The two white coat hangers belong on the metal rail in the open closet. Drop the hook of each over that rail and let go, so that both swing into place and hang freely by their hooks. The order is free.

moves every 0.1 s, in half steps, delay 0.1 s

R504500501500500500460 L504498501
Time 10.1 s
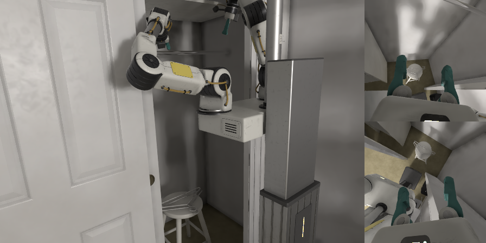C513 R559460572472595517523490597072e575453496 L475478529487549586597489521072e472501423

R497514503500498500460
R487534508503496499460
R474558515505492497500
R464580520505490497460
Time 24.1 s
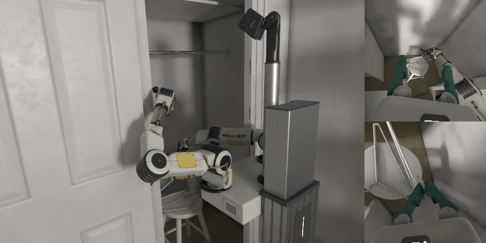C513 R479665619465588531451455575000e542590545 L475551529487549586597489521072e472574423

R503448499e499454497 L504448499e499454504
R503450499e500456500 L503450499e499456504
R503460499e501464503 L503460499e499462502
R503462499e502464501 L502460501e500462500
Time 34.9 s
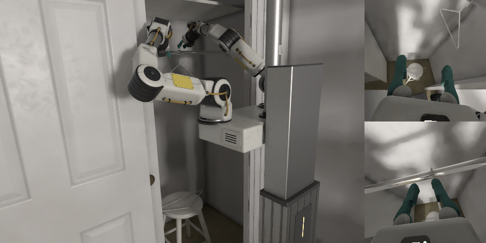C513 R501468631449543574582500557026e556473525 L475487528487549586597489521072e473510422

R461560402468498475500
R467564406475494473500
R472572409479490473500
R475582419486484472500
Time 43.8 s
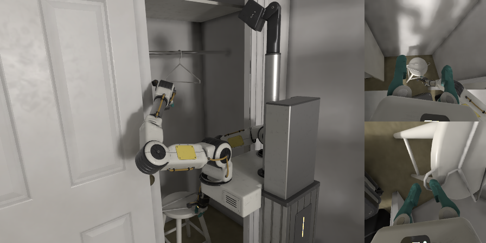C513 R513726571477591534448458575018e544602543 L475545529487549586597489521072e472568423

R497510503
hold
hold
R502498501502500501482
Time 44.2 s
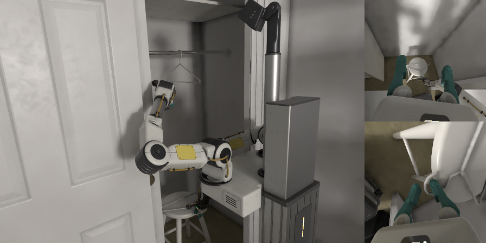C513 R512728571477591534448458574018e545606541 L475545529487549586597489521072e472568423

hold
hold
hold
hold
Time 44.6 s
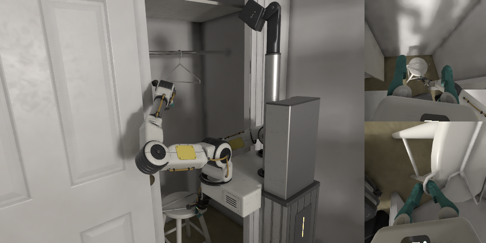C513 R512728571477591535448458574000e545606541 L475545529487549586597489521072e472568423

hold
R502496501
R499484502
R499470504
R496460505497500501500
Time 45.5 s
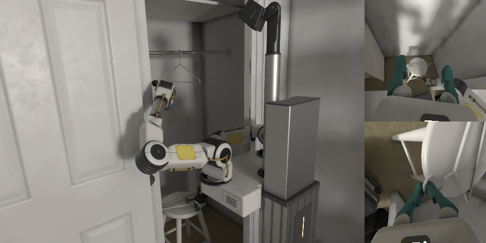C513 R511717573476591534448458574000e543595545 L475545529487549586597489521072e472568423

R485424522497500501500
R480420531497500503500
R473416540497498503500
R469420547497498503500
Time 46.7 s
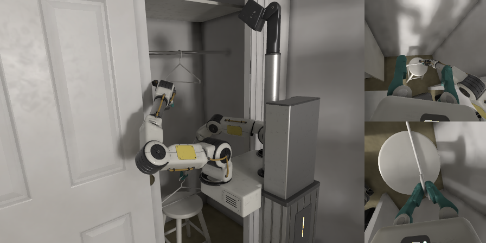C513 R490678603470591529450459576000e542576546 L475545529487549586597489521072e472568423

R469474547
R483466528
R496462511
R502472501
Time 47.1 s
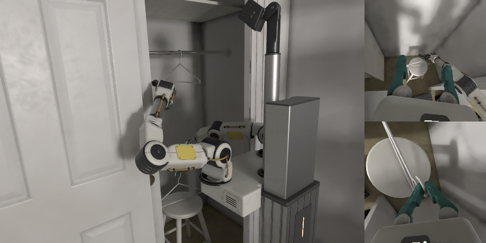C513 R483672613469591528450459576000e544584548 L475545529487549586597489521072e472568423

hold
hold
hold
R502498501
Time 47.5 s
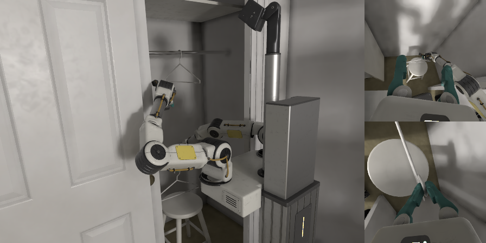C513 R483669613468591528450459576000e543581548 L475545529487549586597489521072e472568423

L503498499
R503492499 L503494499
R503484499e501488503 L503486499e500486500
R503474499e501480503 L504476499e501474498
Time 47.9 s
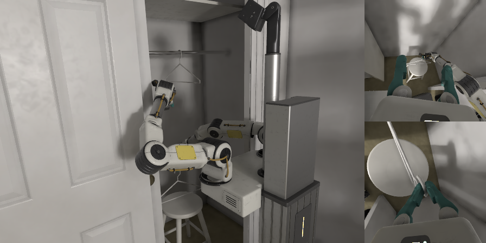C513 R483669613468591528450459576000e543581548 L475545529487549586597489521072e472568423

R502466501e501472503 L504466499e501466498
R503460499e500466500 L504458499e499462502
R503450499e500456500 L503450499e499456504
R503444499e500450500 L503446499e499450504
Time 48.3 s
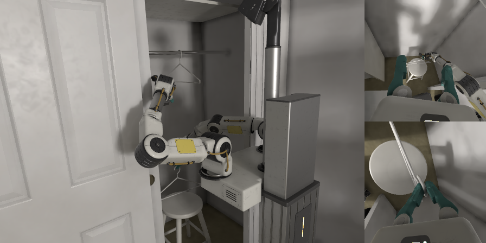C513 R483663613468591528450459576000e544575548 L475538529487549586597489521072e472561423

R504446499e500454500 L504448499e499452502
R503454499e500460500 L504454501e499456502
R503460499e500466500 L502460501e499462502
R502460501e500466500 L503460499e499464502
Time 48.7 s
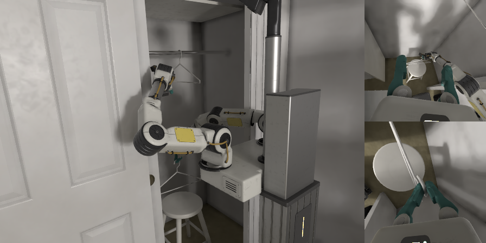C513 R483652613469591528450459576000e543564548 L475528529487549586597489521072e472551423

R503464499e501470503 L504466499e500466500
R503464499e501468503 L504464499e498466499
R503458499e499464502 L503458499e498460499
R502452501e500458500 L503454499e500456500
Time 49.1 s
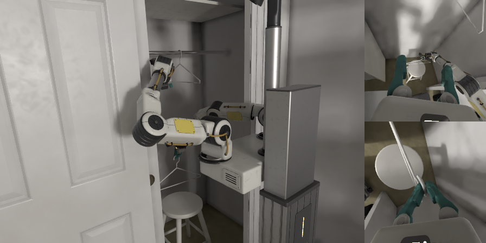C513 R483644613468591528450459576000e543557548 L475520529487549586597489521072e472544423

R503454499e500460500 L504456499e500458500
R504458499e500462500 L504456499e499458502
R504456499e500462500 L504456499e499458502
R503458499e501464503 L503460499e500460500
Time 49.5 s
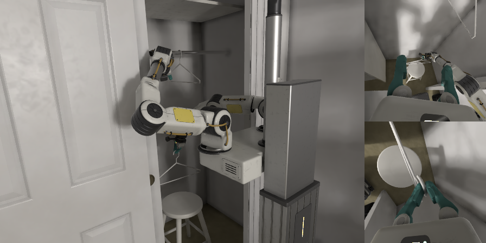C513 R483636613468591528450459576000e543548548 L475511529487549586597489521072e472535423

R503458499e501464503 L503460499e500460500
R503456499e500462500 L504454499e499458502
R503458499e500464500 L504458499e499462502
R503462499e500468500 L504464499e497466501
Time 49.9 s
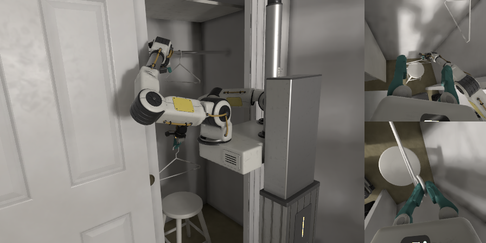C513 R483627613468591528450459576000e543539548 L475503529487549586597489521072e472526423

R504462499e501468503 L504462501e498462499
R503456499e501462503 L504456501e500456500
R502456501e501462503 L504456499e500458500
R504456501e500464500 L505458497e500460500
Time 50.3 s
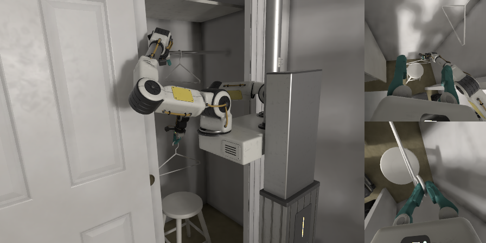C513 R483619613469591528450459576000e543531548 L475495529487549586597489521072e472518423

R504456499e500462500 L503458499e500460500
R503458499e500462500 L503458499e499460502
R503460499e502466501 L504460499e497462501
R503462499e501468503 L504462499e498462499
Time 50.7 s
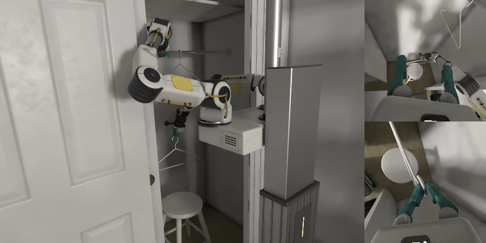C513 R483610613468591528450459576000e543523548 L475486529487549586597489521072e472510423

R503470499e501474503 L504470499e501466496
R504480499 L504480499e501478498
hold
hold
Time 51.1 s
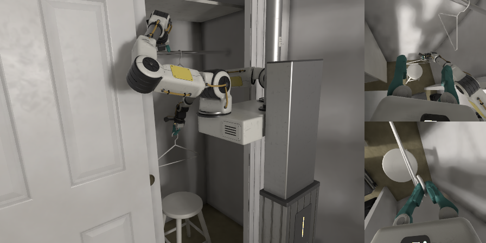C513 R483605613469591528450459576000e544517548 L475480529487549586597489521072e472503422

hold
hold
hold
R505482497497506503500
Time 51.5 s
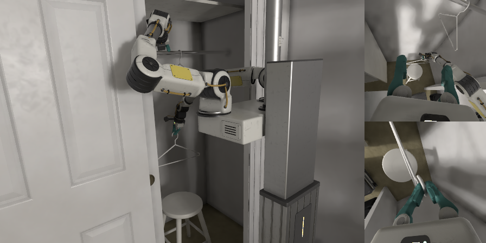C513 R483604613468591528450459576000e544516548 L475480529487549586597489521072e472503423

R507468498496516507500
R509454499493526510500
R509446499492530512500
R509440497492534512500
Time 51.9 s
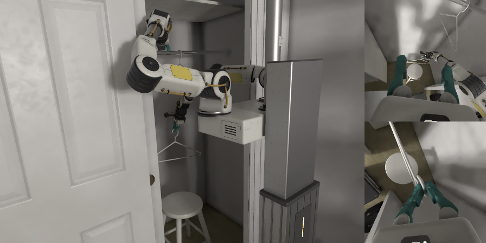C513 R483598613467590529463459584000e543510547 L475480529487549586597489521072e472503423

R511438497492534512500
R511440499490534513500
R511440499490534513500
R511440499491534514500
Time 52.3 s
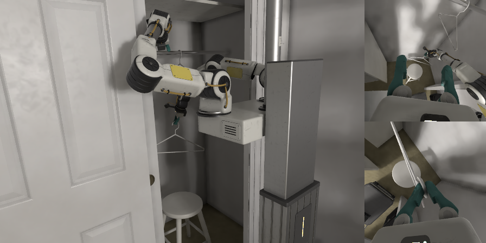C513 R485585613466588532489463592000e543499543 L475480529487549586597489521072e472503423

R509440499491534514500
R511440499492534512500
R511440497492534512500
R511438497491536514500
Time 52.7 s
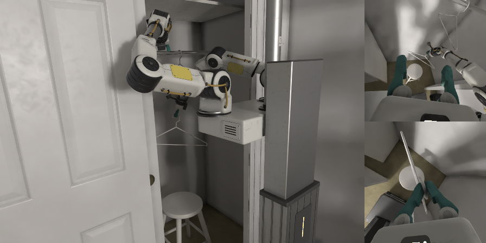C513 R487573613465587535515469594000e544491538 L475480529487549586597489521072e472503423

R509440499490534513500
R509442499490534512500
R511442499492534512500
R511440499491534514500
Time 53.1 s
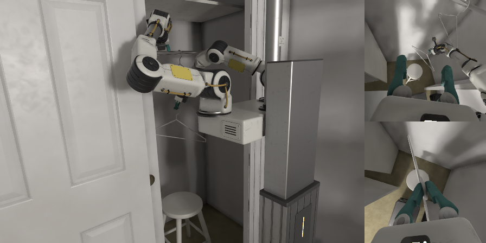C513 R488561612466586538541478588000e544485533 L475480529487549586597489521072e472503423

R511438499491534514500
R511434499493534515500
R510426501495534515500
R508414500497532518500
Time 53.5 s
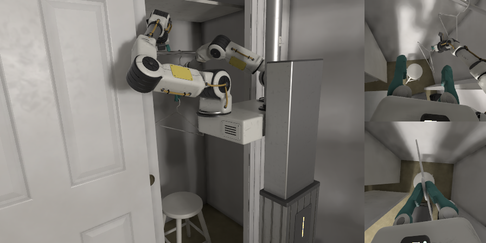C513 R490548612467585542564488576000e545480527 L475480529487549586597489521072e472503423

R506404502500528519500
R505396504506524521500
R503394505511518520500
R500394506513512519500
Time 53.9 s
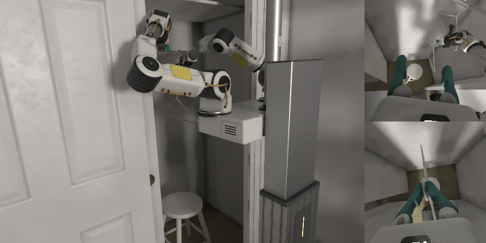C513 R490528613464579550578497562000e548473521 L475480529487549586597489521072e472503423

R500394508516508517500
R499396510518506516500
R498396508521504515500e521478488
R498396508522502515500e520478489
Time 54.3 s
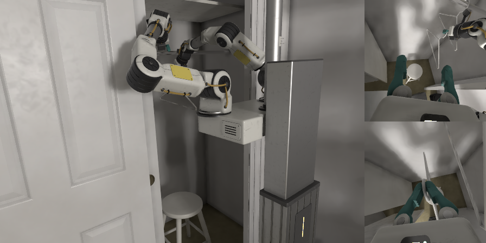C513 R490505615458568561582500557000e552468516 L475480529487549586597489521072e472503423

R498396508522500515500
R497396510522498515500
R495396509522498517500
R494398513522500517500
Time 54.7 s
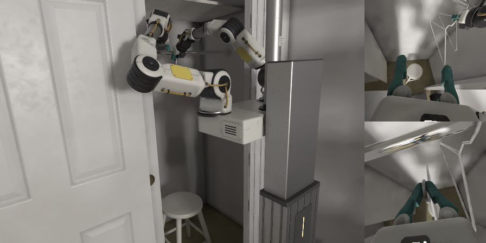C513 R488484616451552570582500557000e556464514 L475480529487549586597489521072e472503423

R490408518521502515500
R482432532517500512500
R472460544512500508500
R467484551508500507500
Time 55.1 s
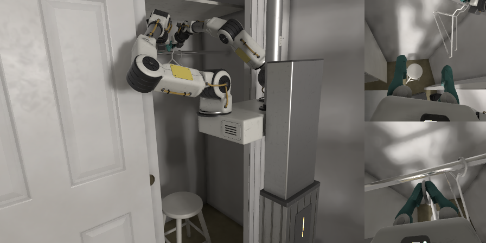C513 R485467622448538576582500557000e556465518 L475480528487548586597489521072e472503423

R470498549
R476506543503498503500
R484510533
R486512525
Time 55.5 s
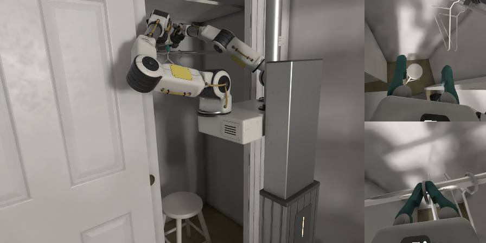C513 R478467631447534577582500557000e551473530 L475480529487549586597489521072e472503423

R490512518500500500520
R496510511
hold
hold
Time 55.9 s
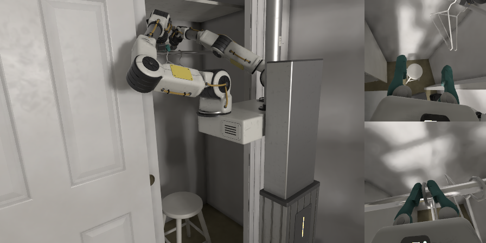C513 R476469635447534577582499557021e550478537 L475480529487549586597489521072e472503423

hold
hold
hold
hold
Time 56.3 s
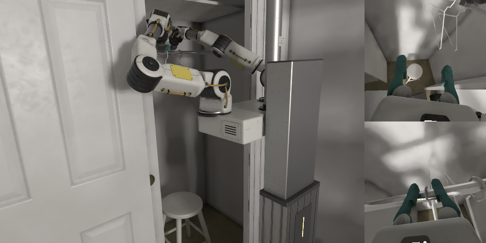C513 R476469635447534577582499557026e550478537 L475480529487549586597489521072e472503423

hold
hold
R507498498
hold
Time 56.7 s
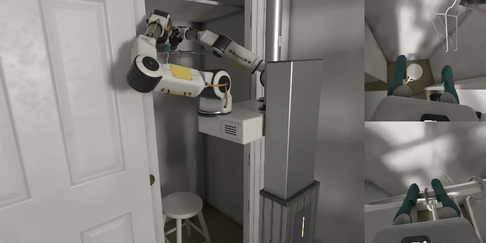C513 R476469635447534577582499557026e550478537 L475480529487549586597489521072e472503423

hold
hold
hold
hold
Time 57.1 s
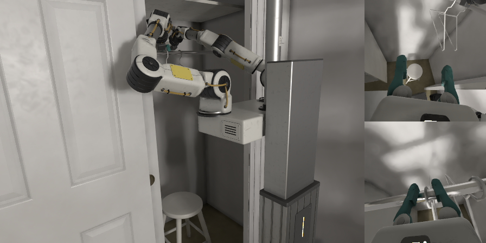C513 R476469635447534577582499557026e550478537 L475480529487549586597489521072e472503423

R505498497
hold
R513492485
R524486470
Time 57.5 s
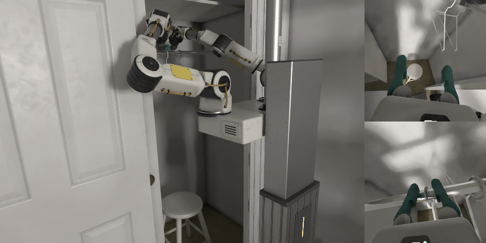C513 R476469634447534577582499557026e550478537 L475480529487549586597489521072e472503423

R536478452
R545478443498502499540
R549482436496502499540
R553488431493502496540
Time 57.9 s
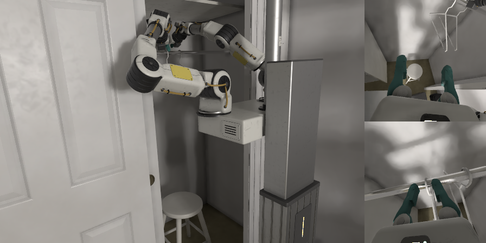C513 R483465624447535577582500557026e553469524 L475480529487549586597489521072e472503423

R556494429490500493540
R555498431488500492520e548464440
R548500442490502493500e539476449
R537500455492502493500e519492460
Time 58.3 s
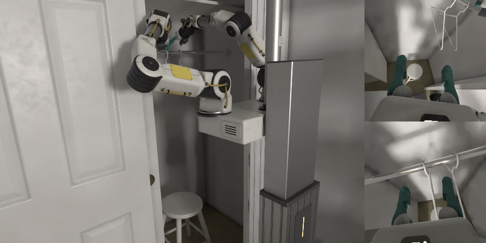C513 R493465610448542575582501557066e562460509 L475480529487549586597489521072e472503423

R523498474e506500475
Re499502489
R504498499
hold
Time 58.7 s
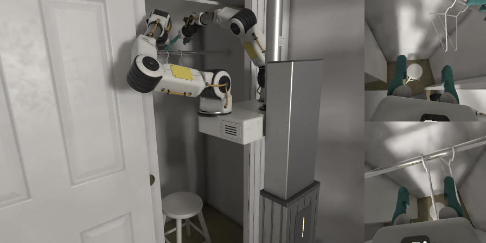C513 R496465605450545574583500556072e565459503 L475480529487549586597489521072e472503423

hold
R505496497
hold
hold
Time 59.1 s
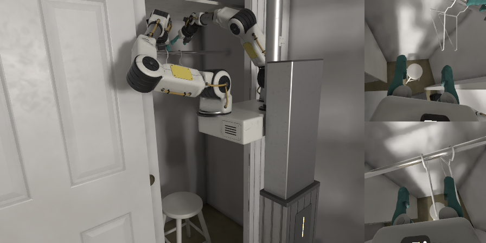C513 R497465605450545574583500556072e565459503 L475480529487549586597489521072e472503423

hold
hold
hold
hold
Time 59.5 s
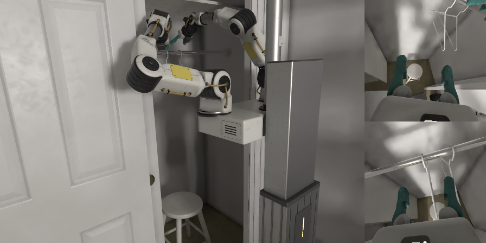C513 R496465605450545574583500556072e565459503 L475480529487549586597489521072e472503423

hold
hold
hold
hold
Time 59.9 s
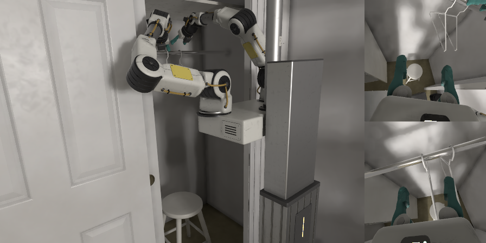C513 R497465605450545574583500556072e565459503 L475480529487549586597489521072e472503423

hold
hold
hold
hold
